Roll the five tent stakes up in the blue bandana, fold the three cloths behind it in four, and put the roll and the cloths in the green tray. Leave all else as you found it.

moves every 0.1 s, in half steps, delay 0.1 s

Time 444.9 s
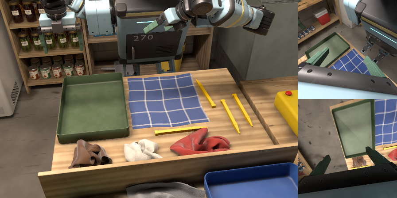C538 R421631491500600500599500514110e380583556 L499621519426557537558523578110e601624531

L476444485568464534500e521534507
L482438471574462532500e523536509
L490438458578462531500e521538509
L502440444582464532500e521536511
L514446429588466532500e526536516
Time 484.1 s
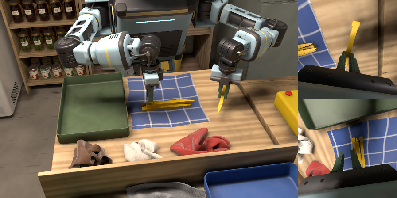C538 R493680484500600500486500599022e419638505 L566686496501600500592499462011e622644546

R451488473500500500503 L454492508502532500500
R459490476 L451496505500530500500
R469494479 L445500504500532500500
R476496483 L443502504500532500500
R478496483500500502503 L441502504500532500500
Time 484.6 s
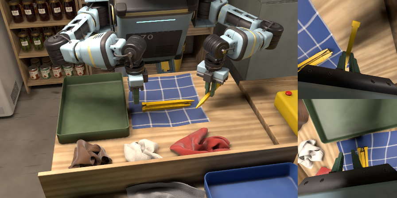C538 R482677478500600500486500599025e412637506 L554685498501600500579500438011e616643541

R478496485 L439502504500532502500
R478496485 L441502504500532502500
R480496483 L441502504500534500500
R480496483500500500503 L441502504500534500500e455492472
R480498485 L439502504498532502500
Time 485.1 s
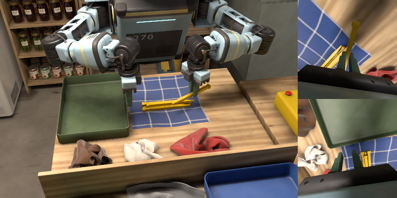C538 R475676473499600500486500599031e409636507 L536686499501600500553500415011e603643531

R478498485 L439502504498532502500
R478496485 L441502504500532500500
R480496485500500500503e489492505 L441502504500532500500
R482498485e489492505 L445502503500532500500
R484498488 L451504503500532500500
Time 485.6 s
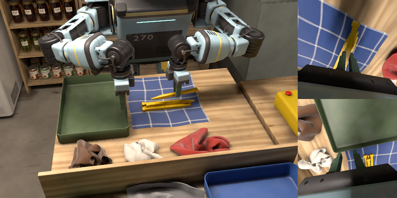C538 R470675468499600500486500599034e406635508 L520687500500600499525499403011e590643525

R489500490 L464508501500520502500
R495498493 L474510500500506502500
L484514500
L490514499
L494508499
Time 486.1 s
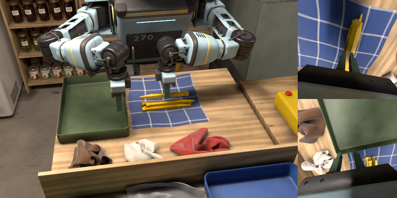C538 R468675467499600500486500599034e406635509 L512689500500600500514500401011e584645523

hold
hold
hold
L500506502
L500514502
L500514502
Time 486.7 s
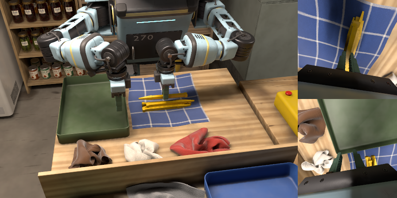C538 R468675467499600500486500599034e406635509 L511691500500600500514500401011e584646524

L500510502
L500510502
L502508500
hold
L500502500
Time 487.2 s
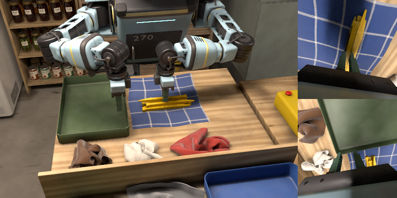C538 R468675467499600500486500599034e406635509 L511694500500600500514500401011e584647524

hold
hold
L500500500500500500511
hold
hold
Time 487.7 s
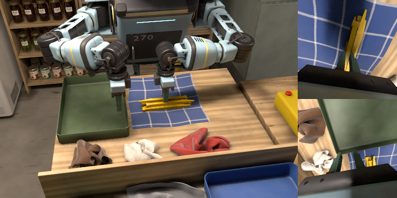C538 R468675467499600500486500599034e406635509 L511694500500600500514500401020e584647524

hold
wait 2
L500486500
L500474498
R502500500 L505470495
R508502501 L511472491
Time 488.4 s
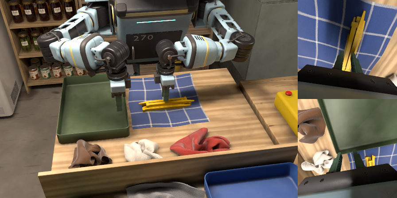C538 R468675467499600500486500599034e406635509 L511691500500600500514500401022e584646524

R522508503 L525478479
R534512505 L539488469
R542514506 L550494460e529486508
R544514506 L554494457
R546518506 L553496455
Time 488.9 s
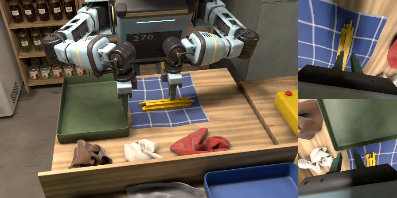C538 R475678468499600500486500599034e412637506 L521686492500600500514500401022e591642525

R550522507 L549502454500500498506
R555530508 L541510453
R559536508 L533514454500500500506
R557538508e541512494 L526518457
R550536505 L521520463
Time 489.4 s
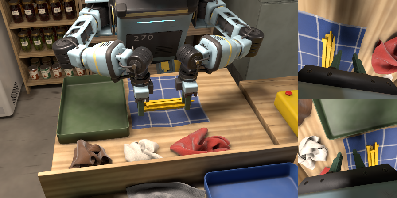C538 R488684470499600500486500599034e421640504 L531687481500600500514500401034e593642526

R536530503 L512518473
R520524503 L506516485
R508516499 L501514492
R502510498 L501512496
R500506498
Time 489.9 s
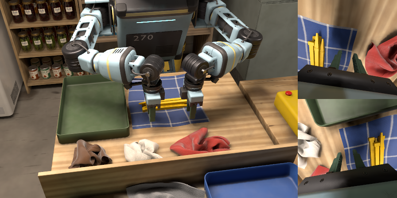C538 R497692470499600500486500599034e428643503 L535692475500600500514500401034e592644526

hold
hold
hold
R500512500500500500497 L500512498500500500497
R500524500500500500495 L501524496500500500494
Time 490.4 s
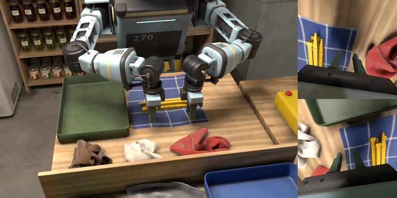C538 R497693470499600500486500599034e428644503 L535693474500600500514500401033e592645526

R500528500 L501528496
R500524500 L501524496
R500518500 L498520498
R498514500 L498516500
R500512500 L500510500
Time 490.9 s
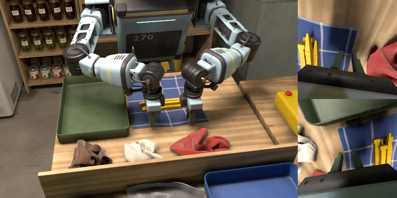C538 R497699470499600500486500599029e428646504 L535699474500600500514500401028e591648526

R500510500 L502508500
R500508500 L500508500
R500508500 L500512500
hold
hold
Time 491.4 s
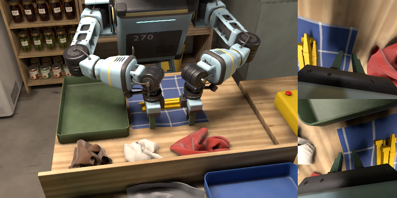C538 R497701471499600500486500599029e428648504 L535700474500600500514500401028e591648526

hold
R500502498 L502510500
L502508500
R500504498 L500506500
L500504500
hold
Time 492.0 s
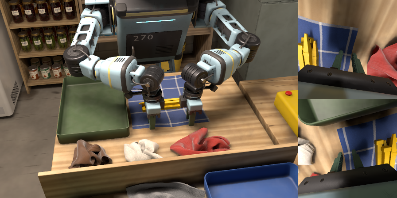C538 R497702470499600500486500599029e428648504 L535700474500600500514500401028e591648526

hold
R500502502498500500495 L502504502500500500495
R499502504498500500491 L501504504500500500490
L499504504
R500504502500500500496 L499504504500500500497
R499504504 L499504504
R497502504500500500495 L499504504500500500494
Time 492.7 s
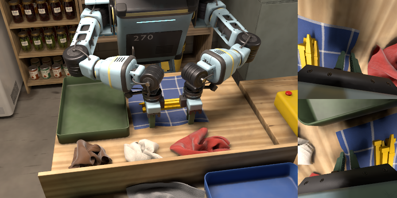C538 R497702471500600499486501599016e428648504 L535700474500600500514500401017e591649526

R497502504 L499504506
R499504504500500500497 L501504506500500500495
R499504504
R499502504502500500495 L503506505
hold
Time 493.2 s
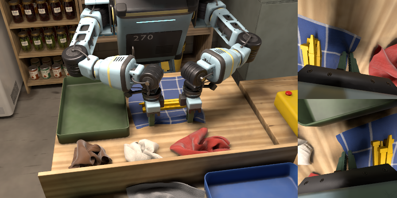C538 R497702472500600499486501599002e427649504 L534700475500600499514499401009e592649527

R498504502 L501506504
hold
R500504502
hold
R500504500500500502500
hold
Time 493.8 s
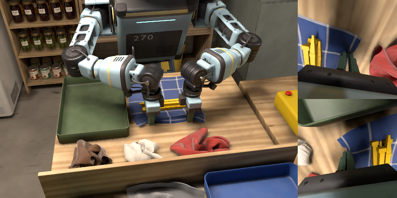C538 R497702473500600500486500599002e427649504 L534700476500600499514499401009e592649527

hold
hold
R500498502 L504500503
R497492504 L503494505
R498486502 L501490504e502488498
R500484502 L499486504500500500495
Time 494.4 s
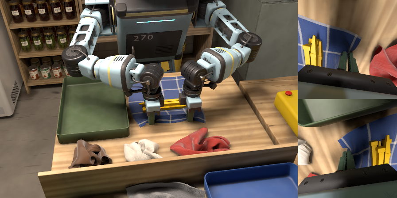C538 R496701473499600500486500599002e426648504 L534699476500600499514499401005e593649527

R501484504e498486500 L499484504
R499486504 L500488502
L500492500
hold
L500500500
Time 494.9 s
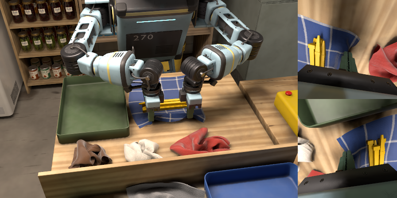C538 R496698474499600500486500599002e426646504 L534696477500600499514499401002e593646527

hold
R500498500 L500500502
R500490502 L499492506
R499482506 L499482510
R499478508 L498476512
R499478510 L498476514
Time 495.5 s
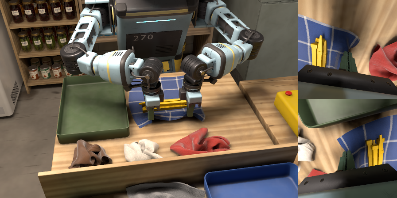C538 R496696474499600500486500599002e426645504 L534694478500600499514499401002e594645527

R498478514498500500500 L500478514498500498500
R498478516496500499500 L498478516
R497478520496500499500 L497478520496500499500
R497480522496500499500 L499478522494500499500
R499482524492500499500 L499482524492500499500
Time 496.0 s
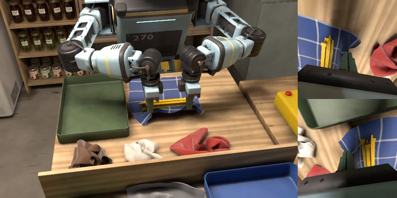C538 R496689479500600497486503599002e423642504 L533687483501600497514497401002e597642528

R496484526488500498500 L496484526490500499500
R496486528486500498500 L496486528488500498500
R496488528486500498500 L496488530486500498500
R498492530484500498500 L498492530484500498500
R498496530482500498500e488492502 L498496530482500498500
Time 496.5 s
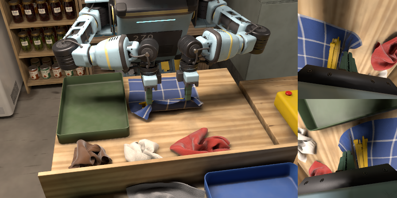C538 R495685486502599485486515598002e418641505 L532683491502599485514485402002e601641530

R496500528482500498500e488492502 L498500530482500498500
R496504528482500498500 L498502528482500498500e515494508
R498506526480500497500 L496506526480500497500
R498510526476500497500 L496510526476500497500
R497514524474500496500 L498514526476500497500
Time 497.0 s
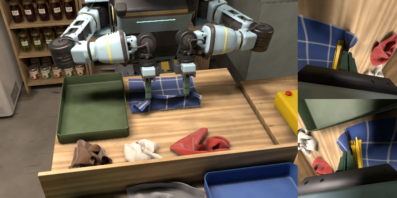C538 R494686494504594467487533594002e415640506 L532684498505594467513467407002e604641532

R497514522474500496500 L499514524476500497500
R497518520476500497500 L499518520476500497500
R500520518476500497500 L498520518474500496500
R500520514474500498500 L498520516474500496500
R500518514474500498500 L500518514476500497500
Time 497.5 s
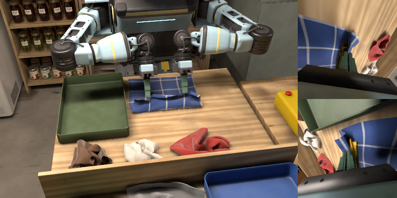C538 R493690500507584446489554583002e417644505 L531689504507584446511445417002e604644532

R498518512478500497500 L500518512480500497500
R499518508482500498500 L499518510482498498500
R499520506484500498500 L499520506484498498500
R499518506486500498500 L499518506486500498500e489510494
R501510504492500499500 L499510504490500499500
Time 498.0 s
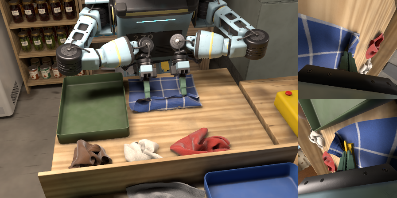C538 R493695502509573433490568573002e420648505 L531693507509574433511432427002e602649531

hold
hold
R500502500500500500500
hold
hold
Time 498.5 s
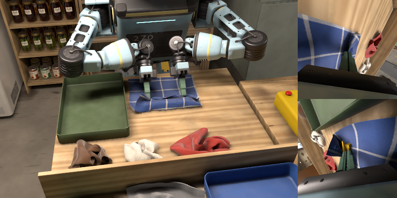C538 R493696503509571430490571570002e421650505 L531694507510570430510429430002e601649531

hold
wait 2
R500500500500500500510
R500500500500500500507
hold
hold
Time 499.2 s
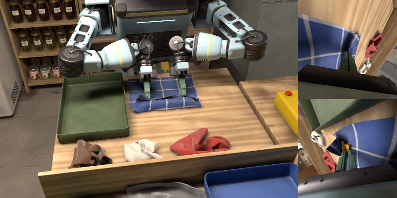C538 R493696503509571430490571570007e421650505 L531694507510571430510429430002e601649531

R500500500500500500509
hold
hold
hold
hold
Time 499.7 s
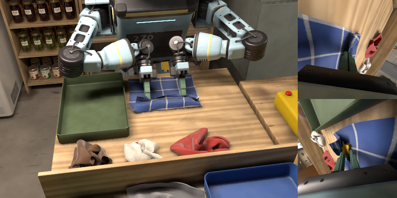C538 R493696503509571430490571570016e421650505 L531694507510571430510429430002e601649531

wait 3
R499494506502500500500
R500486514506500501500e505484497
R500482516506500501500e508480497
R500482512508500501508e505474497
R499482508516500502500e495458495
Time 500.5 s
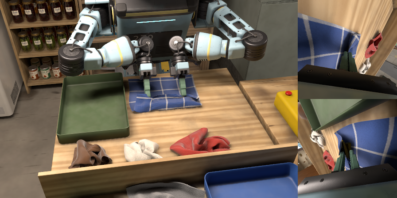C538 R493694505509573433490568573016e422646505 L531694507510570430510429430002e601649531

R499482504522500503516e486450496
R498480500526500504500e482460501
R496478499528500504508e481474505
R496478497526500504500e477480503
R497478495526500504506
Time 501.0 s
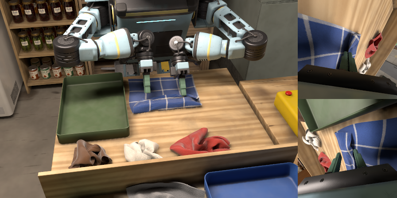C538 R493688506506586450488551585040e417636505 L531694507510570430510429430002e601649531

R497476490528500504500 L502500500
R498474486530500504507
R496476483532500504500
R497474481532500504507
R497472481530500504500
